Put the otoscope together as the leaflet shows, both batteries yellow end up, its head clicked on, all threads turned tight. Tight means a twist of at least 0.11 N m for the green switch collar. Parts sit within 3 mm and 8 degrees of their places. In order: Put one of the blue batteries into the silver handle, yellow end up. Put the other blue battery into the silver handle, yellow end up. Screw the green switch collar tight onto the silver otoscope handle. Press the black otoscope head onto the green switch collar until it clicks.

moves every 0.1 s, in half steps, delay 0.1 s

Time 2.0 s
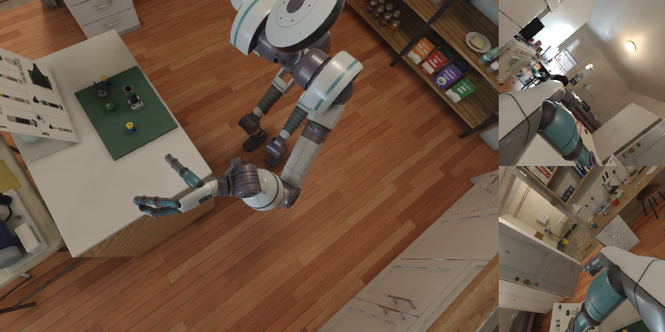C570 R395652458412523458466531589119t521486652i530630654m506630655e483635562 L456678299409505541542510590119t521513652i530370654m506370654e571779318

hold
B498501503
B494502512
B488504525
B481506538
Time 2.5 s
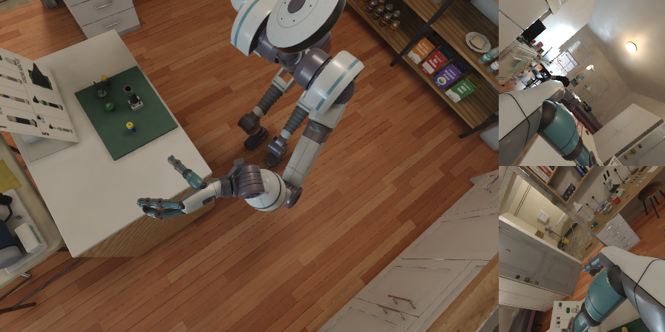C570 R396652455413523456464531588119t521486652i530630654m506630655e482635562 L460679297408505539540510591119t521513652i530370654m506370654e573779318

B475508549
B471509559
B467510567
B463511574
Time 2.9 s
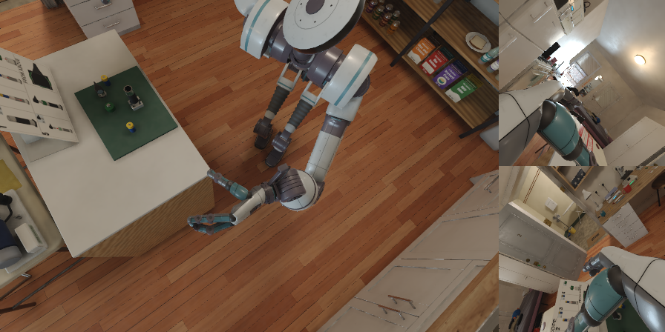C570 R408652433421523444451531582119t521486652i530630654m506630655e477635553 L495678287403505525526510596119t521513652i530370654m506370654e600779324

B461512578
B460512580
B460511580
B461511578
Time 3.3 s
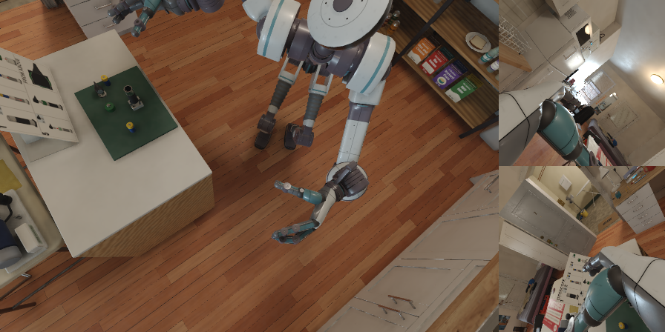C570 R431652404435523427434531569119t521486652i530630654m506630655e471635536 L549678281400505503503510599119t521513652i530370654m506370654e642779340

B464511573
B467510567
B471509559
B476508549
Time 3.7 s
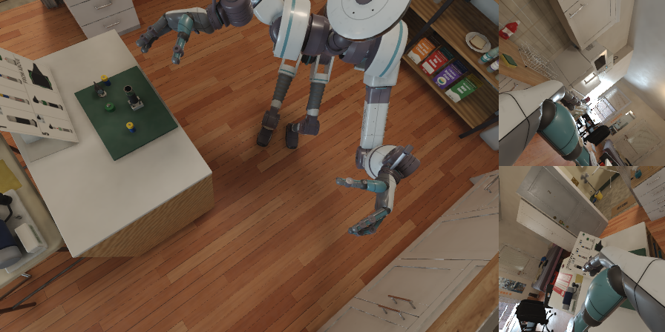C570 R457652383451523416421531553119t521486652i530630654m506630655e469635520 L598678287402505482483510598119t521513652i530370654m506370654e677779365

B482506537
B488504525
B494502513
hold
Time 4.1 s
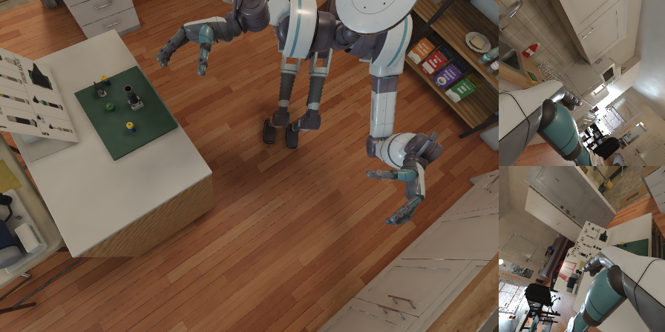C570 R471652375460523411416531545119t521486652i530630654m506630655e470635511 L620678293404505472473510596119t521513652i530370654m506370654e694779381

hold
hold
hold
hold
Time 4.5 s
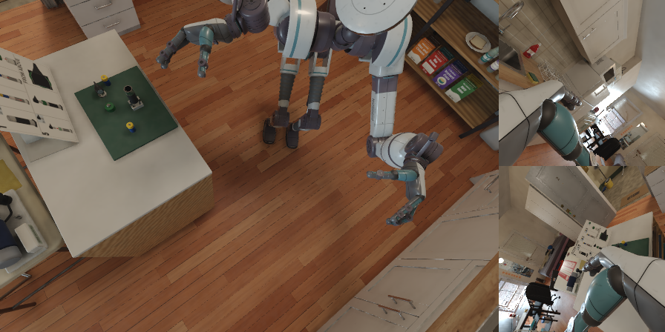C570 R471652375461523411416531545119t521486652i530630654m506630655e469635511 L620678293404505472473510596119t521513652i530370654m506370654e695779382

R488506503502502500500t500502501i500498501m500498500
R472516506504506500500t500505501i500494501m500494500
R453534509508512498500t500509501i500492501m500491500
R441548512510516499500t500510501i500491500m500489500
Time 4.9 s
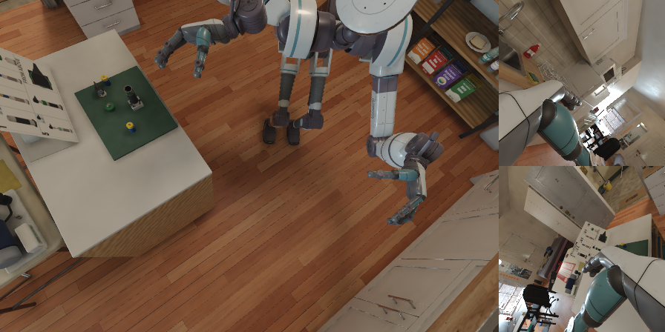C570 R467654376458524413417530548115t521490653i530625655m506626654e469636511 L621678293404505472473510596119t521513652i530370654m506370654e695779382

R435564514512518497500t500511500i500490500m500489500
R435574514514520497500t500510500i500490500m500489500
R439580512514522499500t500511500i500490500m500489500
R443582511514522499500t500511500i500490500m500489500
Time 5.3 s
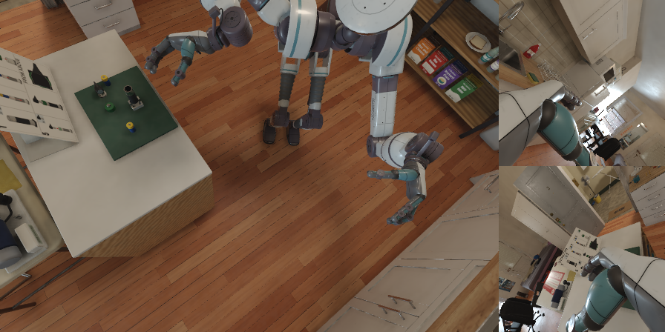C570 R453668379448533421425526560088t522504653i530612655m506612654e469636510 L620678293404505472473510596119t521513652i530370654m506370654e695779382

R445584509514520497500t500511500i500489500m500489500
R445586509514520497500t500510500i500489500m500489500
R449588509516522499500t500510500i500489500m500489500
R451588509516522499500t500509500i500494500m500495500
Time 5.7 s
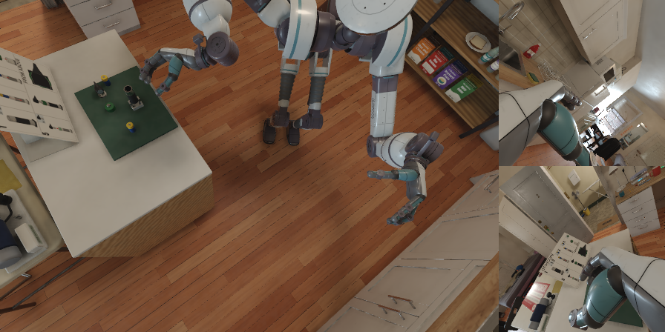C570 R441687381438541433435521573061t522517653i530598655m506598655e466635503 L621678293404505472473510596119t521513652i530370654m506370654e695779382

R453590507514520497500t500508500i500495500m500495500
R453590507514520497500t500502500i500496500m500496500
R453592507514520499500t500498500i500499500m500499500
R455592507514520499500t500505499i500495499m500498499e466542440
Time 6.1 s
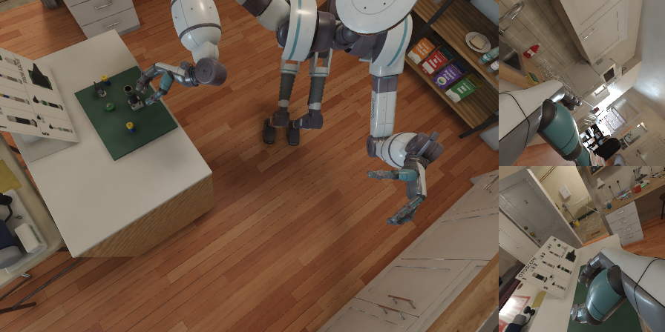C570 R431706384430548447446513583047t522524653i530591655m506591654e461638491 L621678293404505472473510596119t521513652i530370654m506370654e695779382

R460594506514520499500t500501500i500499500m500499500e463552442
R462594506514520497500t500502500i500498500e466558440
R466592504512520499500t500506499i500496499m500497500e465564446
R470584504512518499500t500501500i500501500m500499500e471562450
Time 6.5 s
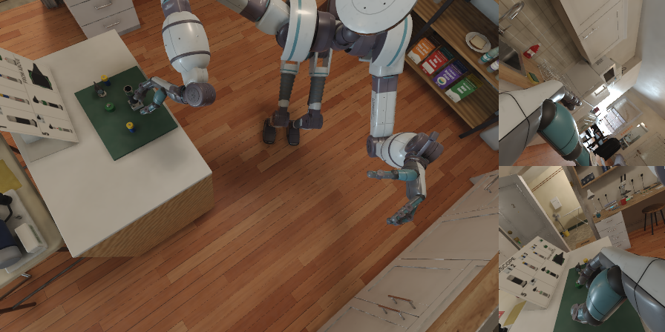C570 R422726386424554463459505591044t522526653i530589655m506590654e454648478 L620678293404505472473510596119t521513652i530370654m506370654e695779382

R476566503510514499500t500499500i500502500m500501500e483536457
R484542501506508498500m500501500e496508464
R494518502502504500500m500501500e501496478
Re502496492
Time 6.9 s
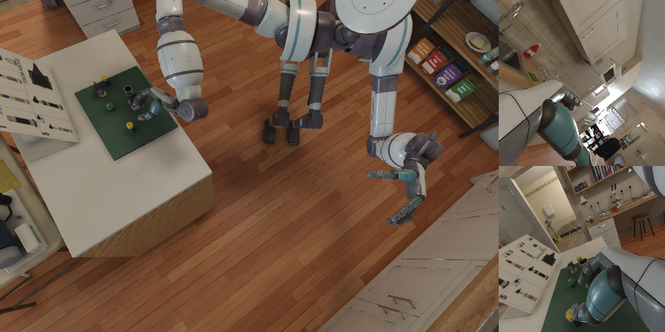C570 R417738387422556473467500594044t521526653i530590654m506590654e450656469 L620678293404505472473510596119t521513652i530370654m506370654e695779382

hold
hold
R498510494e501498490
R495520488e499502478
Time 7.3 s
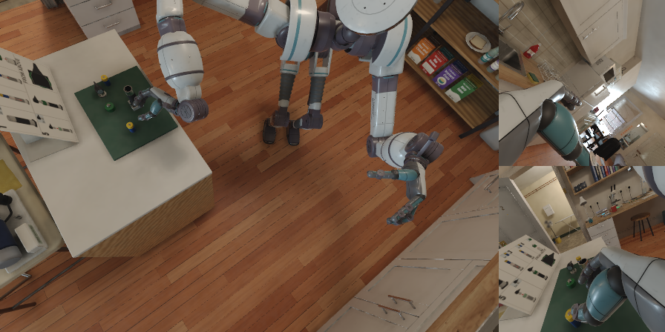C570 R417738387422556473467500594044t521526653i530590654m506590654e450655468 L620678293404505472473510596119t521513652i530370654m506370654e695779382

R489534479e500500462
R483544475e505494448
R477546475e507494444
R471542476e505498452
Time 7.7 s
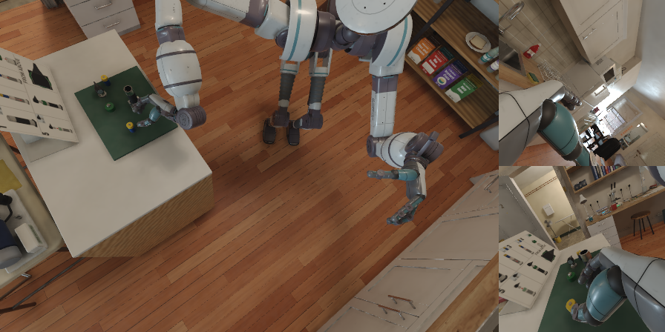C570 R415746383422556473468500595044t521526653i530590654m506590654e451655461 L620678293404505472473510596119t521513652i530370654m506370654e695779382

R469532480e500506470
R469526486
R473520490
R476516493
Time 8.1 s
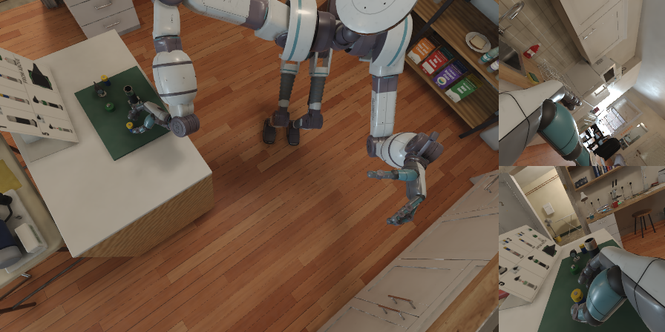C570 R408753379422556473468500595044t521526653i530590654m506590654e451657453 L620678293404505472473510596119t521513652i530370654m506370654e695779382

R484510495
R490508495
R496504498
hold
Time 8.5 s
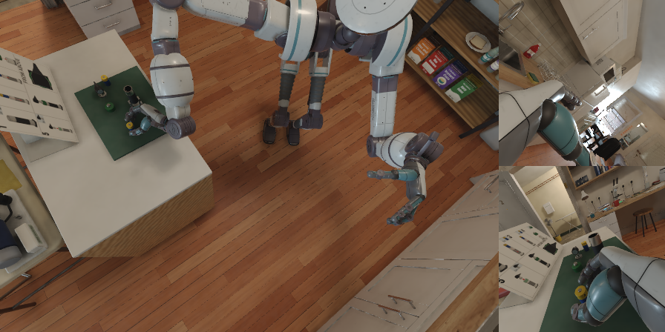C570 R405755378422556473467500595044t521526653i530590654m506590654e450659453 L621678293404505472473510596119t521513652i530370654m506370654e695779382

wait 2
R500500502t500503500i500497500m500497500
R500500504t500507500i500494500m500493500
Rt500510500i500491500m500490500
Rt500510500i500490500m500490500
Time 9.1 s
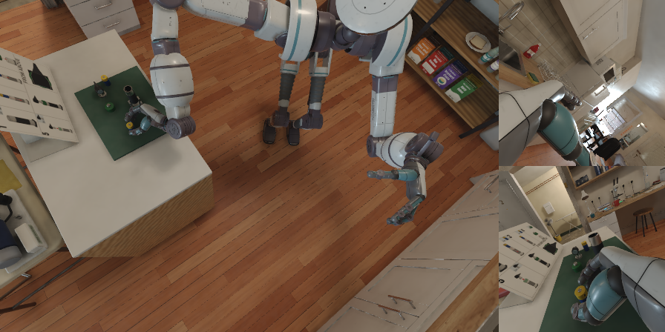C570 R405755378422556473467500594039t522529653i530588654m506587654e450659453 L620678293404505472473510596119t521513652i530370654m506370654e695779382

Rt500506499i500496499m500498499
Rt500498500i501500500m500499500
Rt500504499i500497499m500498499
Rt501516495i500488497m500493498
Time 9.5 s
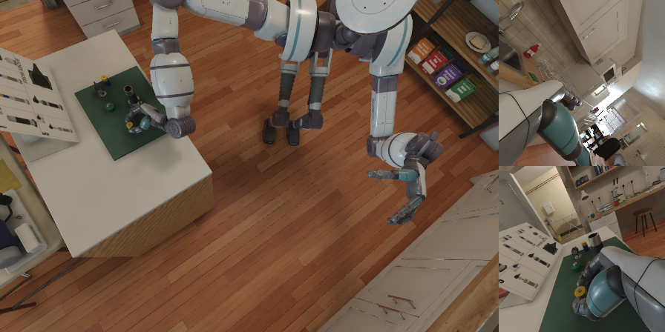C570 R405755378422556473467500594024t522536653i530581654m506581654e450659453 L620678293404505472473510596119t521513652i530370654m506370654e695779382

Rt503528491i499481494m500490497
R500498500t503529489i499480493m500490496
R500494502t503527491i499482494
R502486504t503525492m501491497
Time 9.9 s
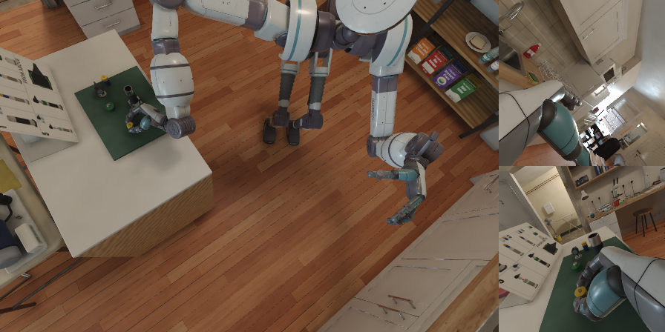C570 R405755378422556473467500594018t521539652i530578654m506578654e450659453 L620678293404505472473510596119t521513652i530370654m506370654e695779382

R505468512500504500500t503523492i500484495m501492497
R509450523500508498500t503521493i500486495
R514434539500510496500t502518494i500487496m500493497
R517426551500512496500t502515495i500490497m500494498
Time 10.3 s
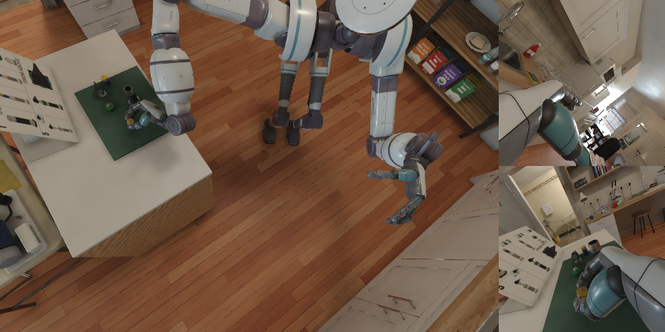C570 R406749381421557475470500595018t521539652i530577654m506578654e452654455 L620678293404505472473510596119t521513652i530370654m506370654e695779382

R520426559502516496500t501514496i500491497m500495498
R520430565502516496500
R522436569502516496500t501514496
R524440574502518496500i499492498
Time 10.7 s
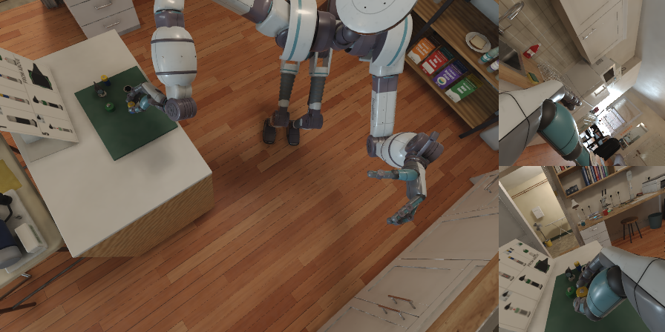C570 R410734393421559482478501598018t522539652i530577654m505578654e458639464 L621678293404505472473510596119t521513652i530370654m506370654e695779382

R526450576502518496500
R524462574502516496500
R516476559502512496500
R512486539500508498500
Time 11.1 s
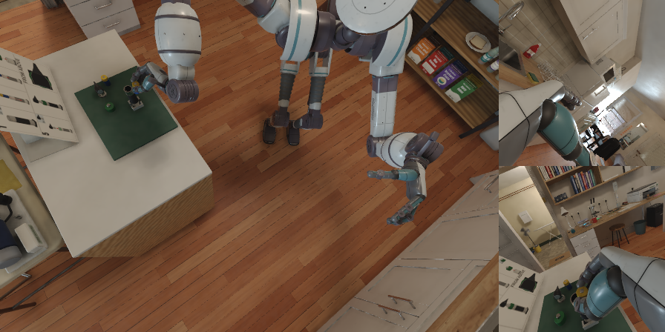C570 R415724409421561491489500599018t522539652i530577654m505578654e465628474 L621678293404505472473510596119t521513652i530370654m506370654e695779382

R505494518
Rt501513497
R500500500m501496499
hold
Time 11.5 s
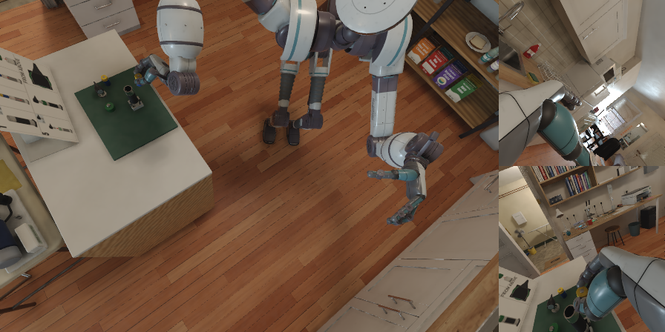C570 R416722414421561494492500600018t522539652i529577654m505578654e467625478 L620678293404505472473510596119t521513652i530370654m506370654e695779382

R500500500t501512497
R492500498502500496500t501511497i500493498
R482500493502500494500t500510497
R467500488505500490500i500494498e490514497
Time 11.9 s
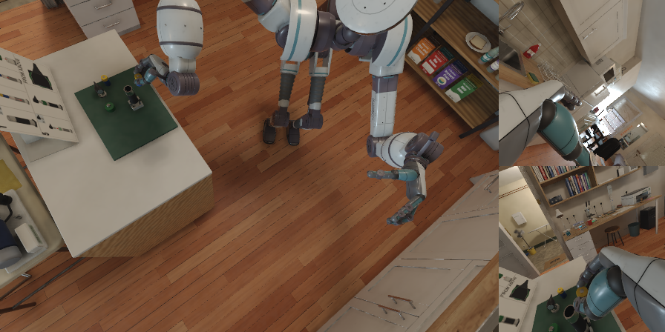C570 R416722414422562494493500600019t522539653i530577654m506578654e467625477 L621678293404505472473510596119t521513652i530370654m506370654e695779382

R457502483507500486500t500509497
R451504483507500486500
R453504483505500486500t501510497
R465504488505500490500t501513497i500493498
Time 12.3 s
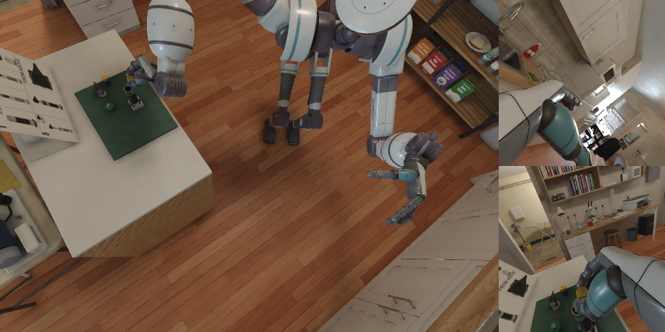C570 R408723411428569497493496600019t521538652i530577654m506578654e465628476 L620678293404505472473510596119t521513652i530370654m506370654e695779382

R478506493502500494500t501514496i500492497m500495498
R492508498t501515496i500490497m500494498
R498508498
R500510500i499491498
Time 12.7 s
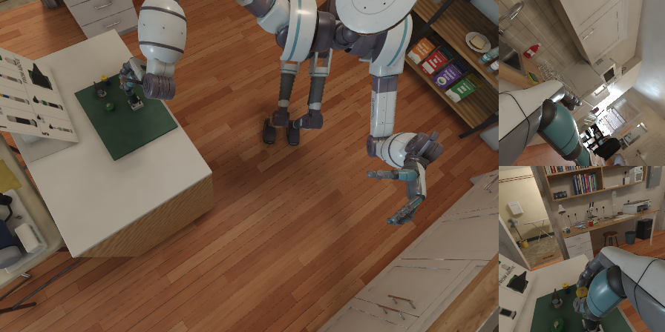C570 R403724409431573499493494600018t521539652i530577654m506578654e463631474 L620678293404505472473510596119t521513652i530370654m506370654e695779382

R500512500
R500514500
R500516500t501513496i500492497
R500514500t501512497i500493498m500495499
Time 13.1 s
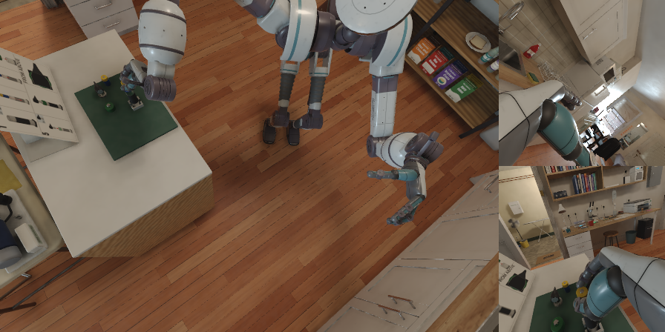C570 R403727409431572499493495600018t521539652i530577654m506578654e463632474 L620678293404505472473510596119t521513652i530370654m506370654e695779382

R500510500t501511497
hold
Rt501510497
Rt501510498i500494498m501496498
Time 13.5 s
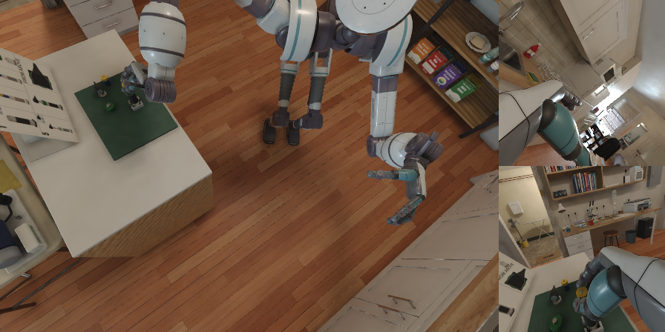C570 R403729409431573499493495600018t521538652i530577654m505577655e462633473 L620678293404505472473510596119t521513652i530370654m506370654e695779382

Rt501509498
Rt500507499i500496499m500497499
Rt500503499i500499500m500499500
Rt500500499i500501500m499500500
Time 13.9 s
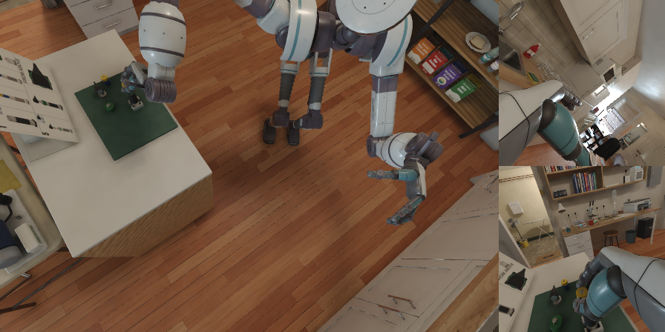C570 R403729409431573499493495600019t521538653i530576654m506577654e462633473 L620678293404505472473510596119t521513652i530370654m506370654e695779382

Rm500501500
Rt500499500i500501500m500501500
Ri500501500m500502500
Rt500497500i500503500m500503500
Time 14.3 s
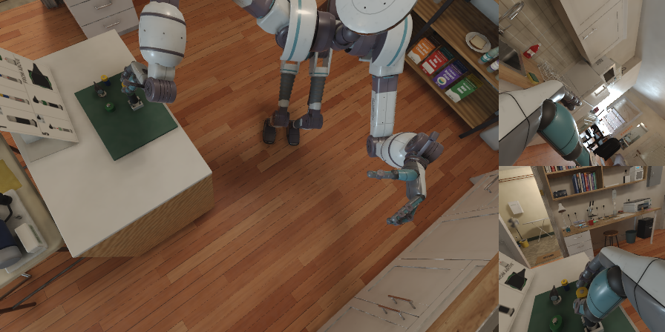C570 R403729409431573499493495600022t521536652i530578654m505579655e462633473 L620678293404505472473510596119t521513652i530370654m506370654e695779382

Rt500494500i500507500m500508500
Ri499507500
hold
hold
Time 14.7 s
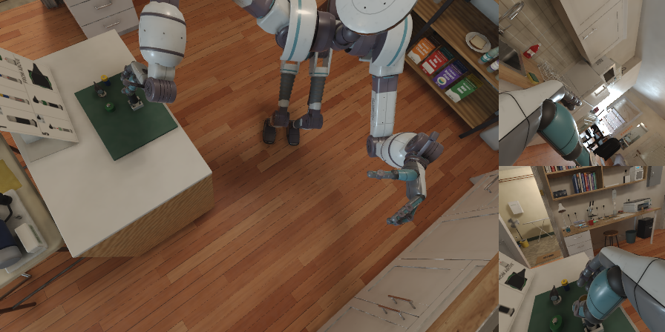C570 R403729409431572499493495600033t521531653i530584654m505586655e462633473 L620678293404505472473510596119t521513652i530370654m506370654e695779382

Rt500499501i500501500
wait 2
R506496500t501496500i500504500m500503500
R510490503500498500500
R505484514500494502500
